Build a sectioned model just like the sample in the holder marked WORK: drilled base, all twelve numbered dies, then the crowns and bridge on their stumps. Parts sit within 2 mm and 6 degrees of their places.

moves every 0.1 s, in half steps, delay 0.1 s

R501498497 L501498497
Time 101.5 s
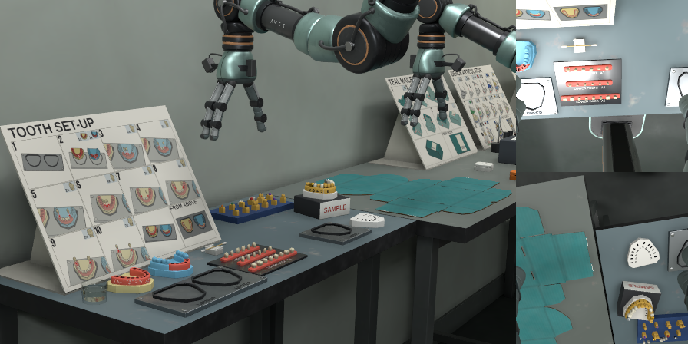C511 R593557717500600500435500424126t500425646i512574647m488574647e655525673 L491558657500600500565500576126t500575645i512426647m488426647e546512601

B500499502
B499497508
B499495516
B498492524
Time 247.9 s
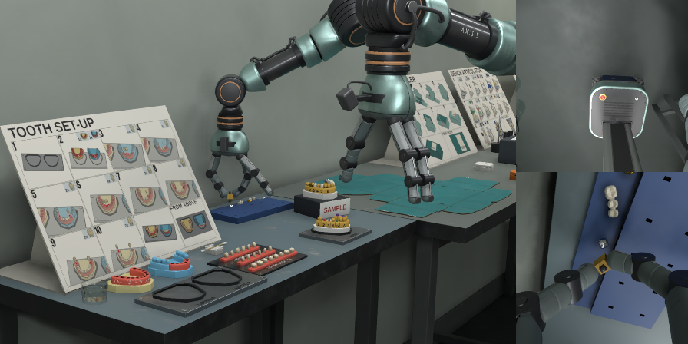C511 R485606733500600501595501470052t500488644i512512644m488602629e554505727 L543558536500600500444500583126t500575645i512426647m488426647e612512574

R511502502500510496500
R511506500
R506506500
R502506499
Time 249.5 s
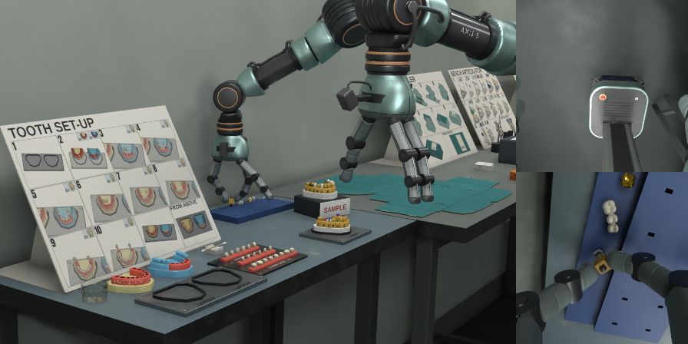C511 R486609736502600501594499466052t500488644i512512644m488602629e550506722 L543558536500600500444500583126t500575645i512426647m488426647e612512574

R504494500
R503490497
R504486499
R504484499
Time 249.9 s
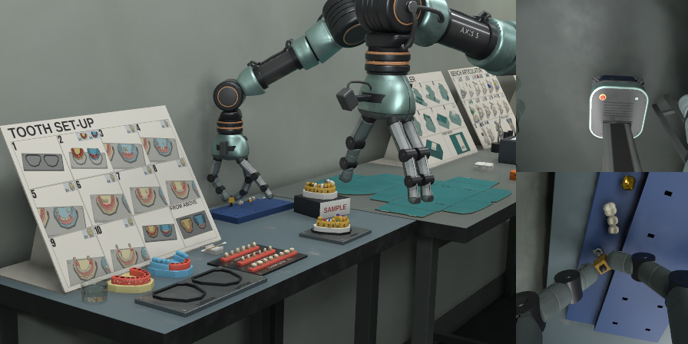C511 R486608736502600501594499466052t500488644i512512644m488602629e551505724 L543558536500600500444500583126t500575645i512426647m488426647e612512574

R504484499
R499488498
R495490498
R496494500
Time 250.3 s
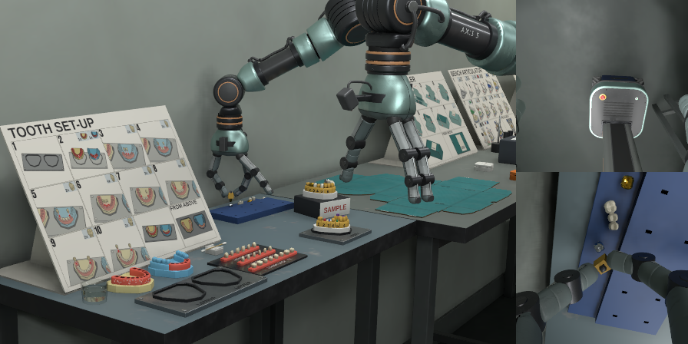C511 R485606736502600501594499466052t500488644i512512644m488602629e551505725 L543557536500600500444500583126t500575645i512426647m488426647e612512574

hold
hold
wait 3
R504496499
R504496500500504500500
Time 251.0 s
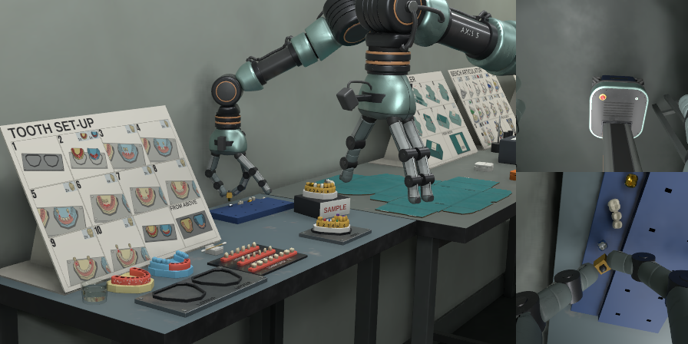C511 R485606736502600501594499466052t500488644i512512644m488602629e551505725 L543557536500600500444500583126t500575645i512426647m488426647e612512574

R512494510500518500500
R520492520500534500500
R530492536500556500500
R539492547500572500500
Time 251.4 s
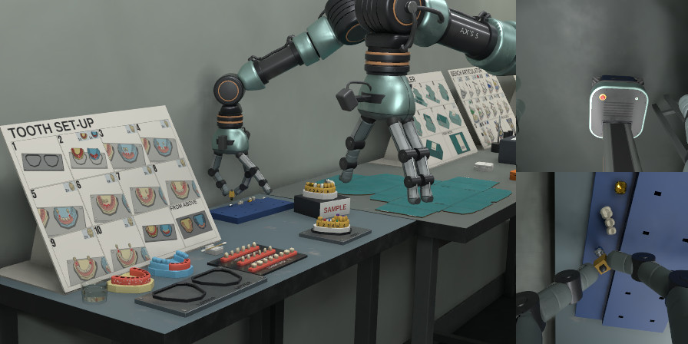C511 R487605739502600500586498450052t500488644i512512644m488602629e554504729 L543558536500600500444500583126t500575645i512426647m488426647e612512574

R546494553501584502500
R546496553501588502500
R546498553500586500500
R544498548498580501500
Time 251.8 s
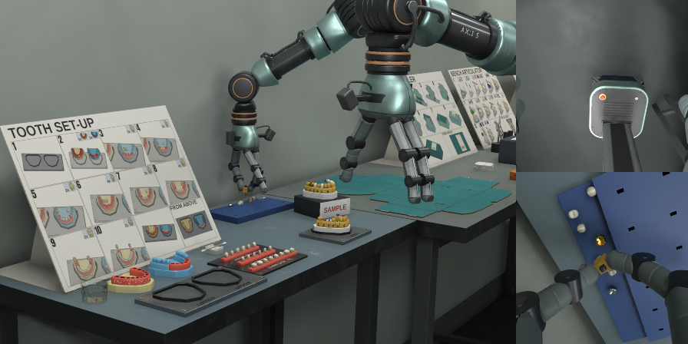C511 R496605750502600500542499409052t500488644i512512644m488602629e560500738 L543557536500600500444500583126t500575645i512426647m488426647e612512574

R534500539500564500500
R525502527500544500500
R516500513500524500500
hold
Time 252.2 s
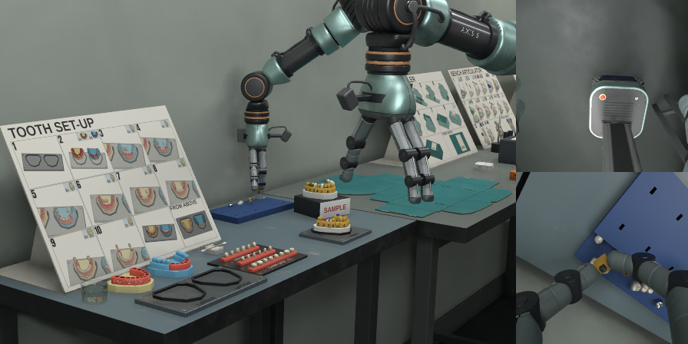C511 R502606758502600499501499400052t500488644i512512644m488602629e562498741 L543558536500600500444500583126t500575645i512426647m488426647e612512574

R502498499500502500500
hold
hold
hold
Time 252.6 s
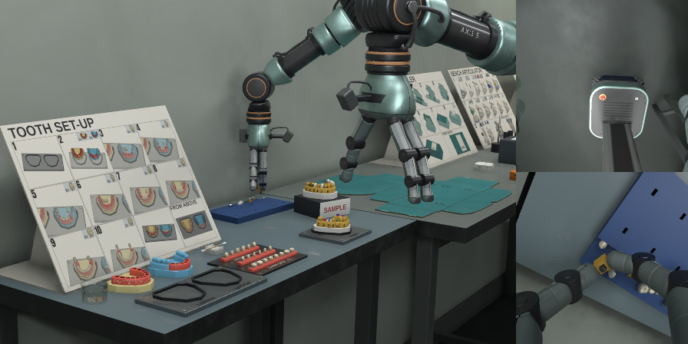C511 R502606758502600499499499400052t500488644i512512644m488602629e562498741 L543557536500600500444500583126t500575645i512426647m488426647e612512574

hold
hold
R503496497
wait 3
R511498502
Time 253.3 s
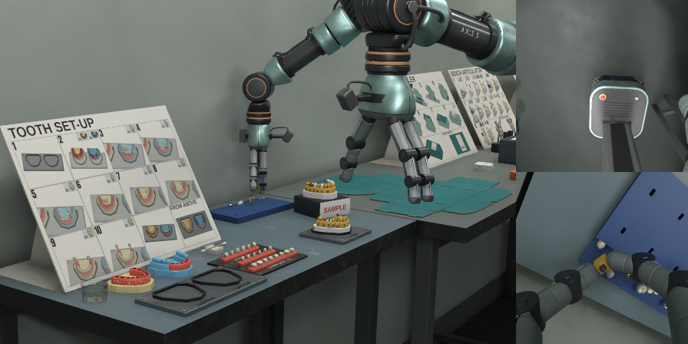C511 R502606758502600499499499400052t500488644i512512644m488602629e562498741 L543558536500600500444500583126t500575645i512426647m488426647e612512574

R521498505499500503500
R522500507
R517500504
R509504501
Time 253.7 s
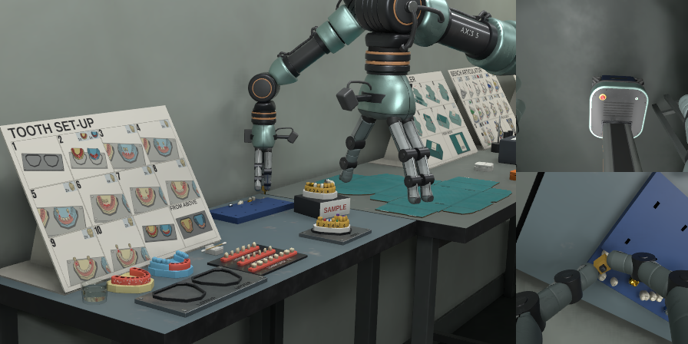C511 R506606759501600498499498400052t500488644i512512644m488602629e564496744 L543557536500600500444500583126t500575645i512426647m488426647e612512574

R506506500
R504508499
R502508499
R502506499
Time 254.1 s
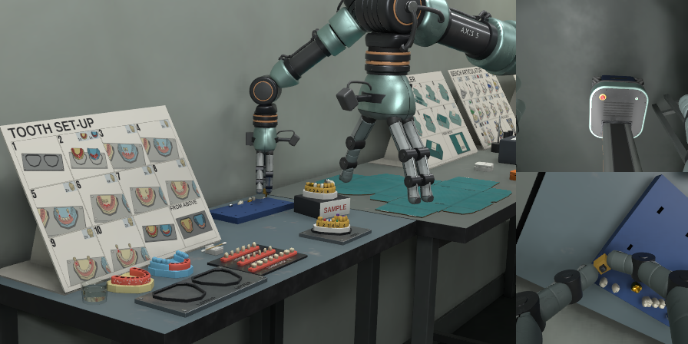C511 R506608759501600498500498400052t500488644i512512644m488602629e564498742 L543558536500600500444500583126t500575645i512426647m488426647e612512574

hold
R502498499
R501498497
R500498496500512500500
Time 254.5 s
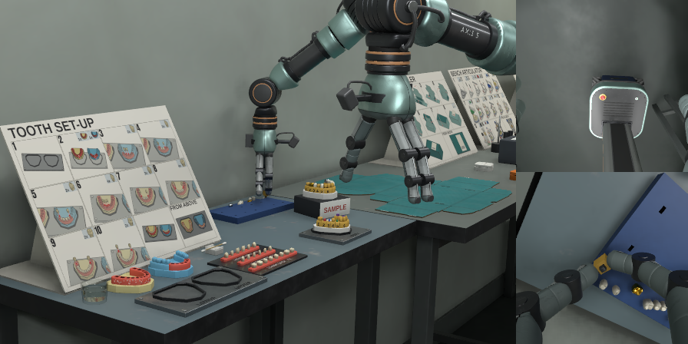C511 R506609759501600498499498400052t500488644i512512644m488602629e564499741 L543557536500600500444500583126t500575645i512426647m488426647e612512574

R499496496500528500500
R497496497500544500500
R495496498500552500500
R495498498500536500500
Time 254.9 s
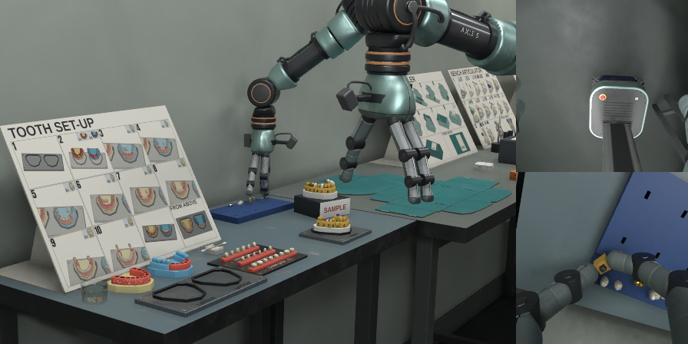C511 R505609758501600498471498404052t500488644i512512644m488602629e563500740 L543558536500600500444500583126t500575645i512426647m488426647e612512574

R492498496
R494496496
R495496498
hold
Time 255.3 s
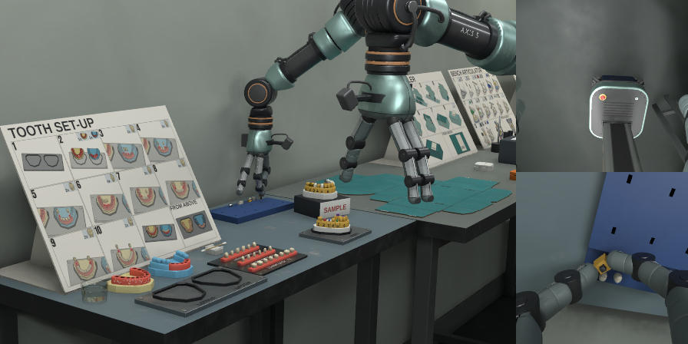C511 R503609758500600498466498406052t500488644i512512644m488602629e561500738 L543558536500600500444500583126t500575645i512426647m488426647e612512574

R504496499
R506492500
R504486500
R504482500
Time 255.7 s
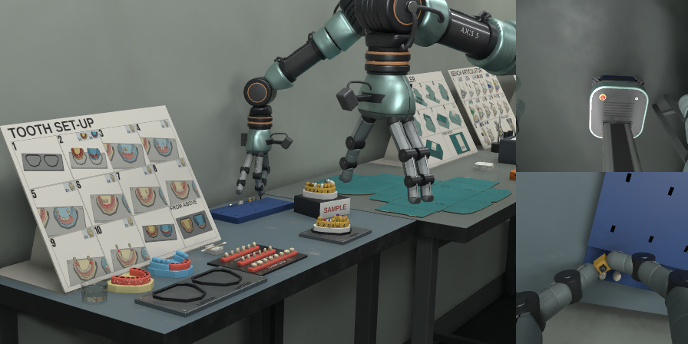C511 R503608758500600498466498406052t500488644i512512644m488602629e562499740 L543558536500600500444500583126t500575645i512426647m488426647e612512574

R500484500
R489488498
R476490498
R482494498
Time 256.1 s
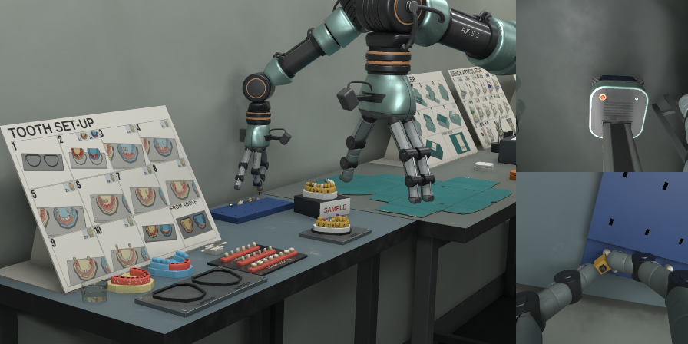C511 R500606758500600498466498406052t500488644i512512644m488602629e560499739 L543557536500600500444500583126t500575645i512426647m488426647e612512574

hold
hold
R504496500
hold
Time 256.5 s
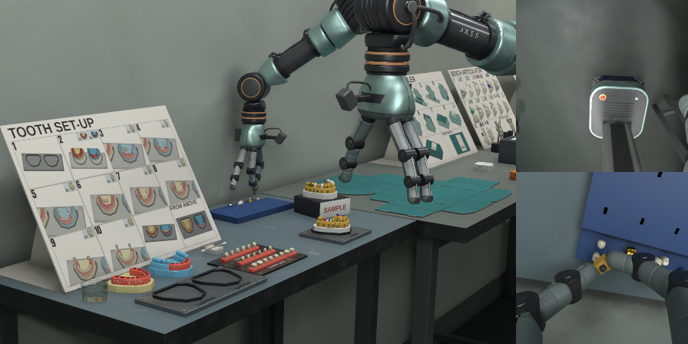C511 R499606758500600498466498406052t500488644i512512644m488602629e559499739 L543557536500600500444500583126t500575645i512426647m488426647e612512574

hold
R502484499
R502474499
R507474495500494500500
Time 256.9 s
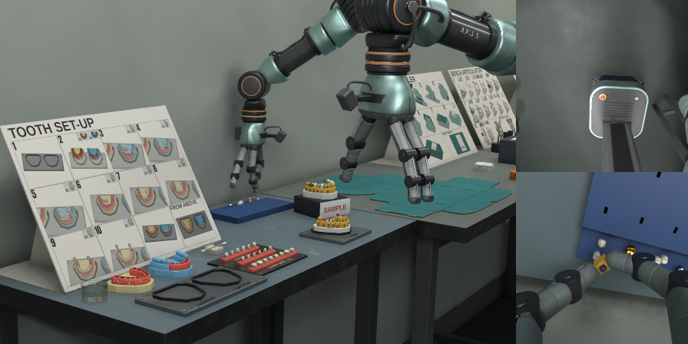C511 R499603758500600498466498406052t500488644i512512644m488602629e560497741 L543558536500600500444500583126t500575645i512426647m488426647e612512574

R514482486500486500500
R527484464500464500500
R540484442500440500500
R557488423500420500500
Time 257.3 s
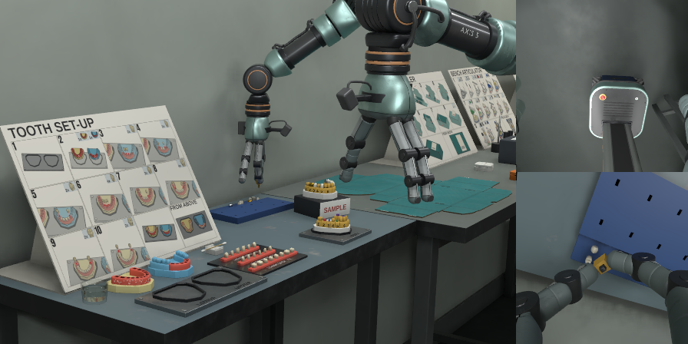C511 R504600751501600499491499400052t500488644i512512644m488602629e565491748 L543558536500600500444500583126t500575645i512426647m488426647e612512574

R563492412498410501500
R569494406497404499500
R569494406499402498500
R569494406500402500500
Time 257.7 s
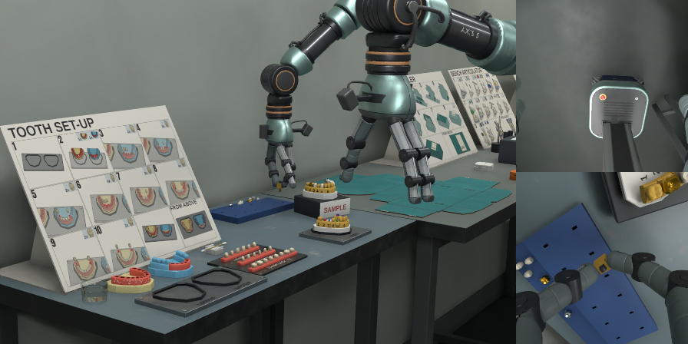C511 R517599732502600500556499417052t500488644i512512644m488602629e571486753 L543558536500600500444500583126t500575645i512426647m488426647e612512574

R567494406500404500500
R567494406499404498500
R567496406499404498500
R565496412500406500500
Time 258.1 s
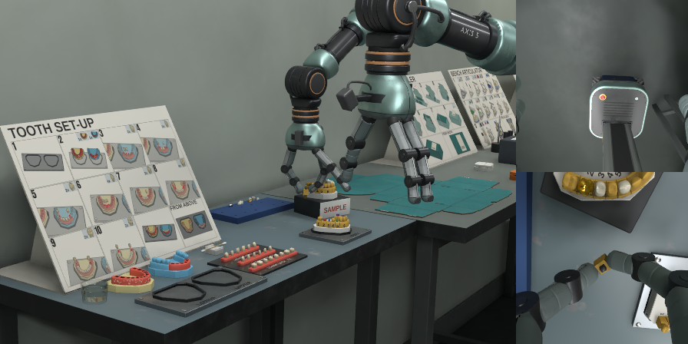C511 R531599712502600501597498475052t500488644i512512644m488602629e580493752 L543557536500600500444500583126t500575645i512426647m488426647e612512574

R562498415498410501500
R552502429499426498500
R539508445499444498500
R522510468500468500500
